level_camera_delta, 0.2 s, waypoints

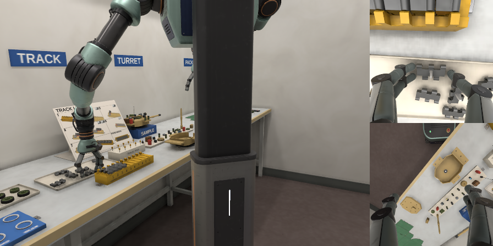R 82 103 1569, 0 100 0, -97 0 -23, 126, tips 0 -75 146, 12 74 147, -12 74 147. L -424 420 1087, 1 100 0, -54 1 -84, 63, tips 0 41 146, 12 -39 147, -12 -39 147. Base. Camera 441, 0 20 98, 100 3 0

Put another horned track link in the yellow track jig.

R500500500500500500500 L500501500500500500491t500492500i500508500m500508500 B500500500
